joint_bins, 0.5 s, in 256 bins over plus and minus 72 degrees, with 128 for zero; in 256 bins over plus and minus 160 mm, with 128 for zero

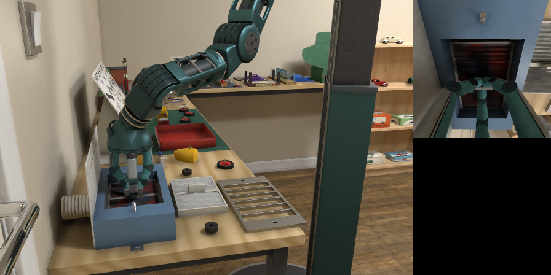R joints -63 27 55 -39 -69 -103, 349 391 55, 0 0 -100, -100 6 0, 3, tips 0 -7 152, 7 4 152, -12 7 153. Torso joints 809. Base. Camera 20 1047 401, 23 -92 -30, -97 -24 0

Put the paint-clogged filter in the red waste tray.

129 123 159 132 106 113 0 128 128 128 128 128 128 128 127 128 128 128 128 128
